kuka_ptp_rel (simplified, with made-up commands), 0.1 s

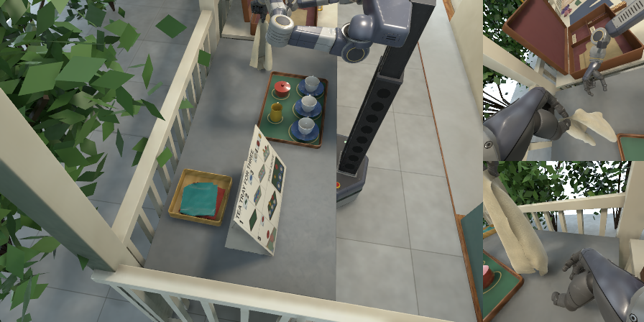R joints 65 59 -95 65 124 -55 -27, 511 -213 97, -26 69 -68, 94 35 0, 30, tips 15 16 124, 15 78 125, 6 44 74, -10 40 66, -22 39 59. L joints 13 101 -90 74 97 -61 6, 536 -65 312, -4 7 -100, -56 83 8, 0, tips 16 -40 123, 17 -55 124, 7 -45 63, -10 -43 56, -22 -42 51. Torso joints 638. Base. Camera 128 1402 1270, 19 -54 -82, -94 -33 0

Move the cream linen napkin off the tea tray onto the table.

R: PTP_REL {A1 -1.16, A2 0.04, A3 0.52, A4 -1.17, A5 0.28, A6 -1.16, A7 -0.86}
R: GRIP(30.2)
R: SET_index({index_x 0.0, index_y 1.0, index_z 0.0})
